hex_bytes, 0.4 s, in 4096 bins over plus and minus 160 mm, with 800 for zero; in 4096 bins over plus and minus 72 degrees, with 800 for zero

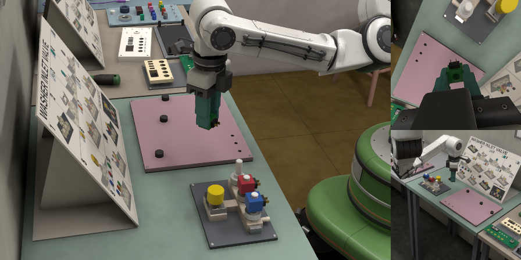R 38 620 997, 0 100 0, -53 0 -85, 28. Base. Camera 744, 1 55 84, 100 -2 0

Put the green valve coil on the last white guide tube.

B749A97EA801801456FD3800800800
